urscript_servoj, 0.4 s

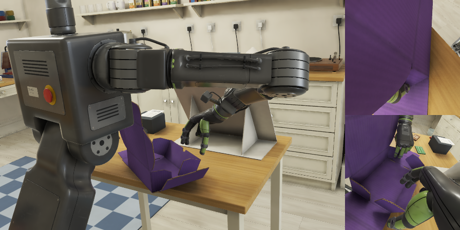R joints 82 60 -107 112 124 -43 -41, 335 -136 927, -33 17 -93, 26 96 8, 75, tips 15 1 125, 23 92 126, 6 91 125, -10 40 66, -21 39 60. L joints 50 59 -85 120 68 -43 -21, 329 145 832, 1 6 -100, -20 98 6, 0, tips 16 -40 123, 25 -52 126, 7 -53 124, -10 -43 56, -22 -42 51. Torso joints 474. Base. Camera -434 -757 1335, 71 64 -29, 65 -75 -8
servoj([1.4382, 1.0469, -1.8740, 1.9546, 2.1586, -0.7510, -0.7178]) # right
rq_move(54) # right
set_thumb([0.015, 0.001, 0.125]) # right
set_index([0.023, 0.092, 0.126]) # right
set_middle([0.006, 0.091, 0.125]) # right
set_ring([-0.010, 0.040, 0.066]) # right
set_little([-0.021, 0.039, 0.060]) # right
servoj([0.8771, 1.0340, -1.4780, 2.0857, 1.1840, -0.7464, -0.3676]) # left
rq_move(255) # left
set_thumb([0.016, -0.040, 0.123]) # left
set_index([0.025, -0.052, 0.126]) # left
set_middle([0.007, -0.053, 0.124]) # left
set_ring([-0.010, -0.043, 0.056]) # left
set_little([-0.022, -0.042, 0.051]) # left
set_torso([0.474])
set_base([0.000, 0.000, 0.0000])

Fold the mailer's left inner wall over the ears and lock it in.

servoj([1.4531, 1.0383, -1.9173, 1.9581, 2.1662, -0.7174, -0.7302]) # right
rq_move(92) # right
set_thumb([0.015, 0.010, 0.125]) # right
set_index([0.023, 0.085, 0.126]) # right
set_middle([0.006, 0.083, 0.125]) # right
servoj([0.8699, 1.0309, -1.4821, 2.0802, 1.1749, -0.7418, -0.3657]) # left
rq_move(254) # left
set_thumb([0.021, -0.065, 0.111]) # left
set_index([0.022, -0.041, 0.121]) # left
set_middle([0.005, -0.037, 0.114]) # left
set_little([-0.021, -0.041, 0.051]) # left
set_torso([0.475])
set_base([0.000, 0.000, -0.0001])
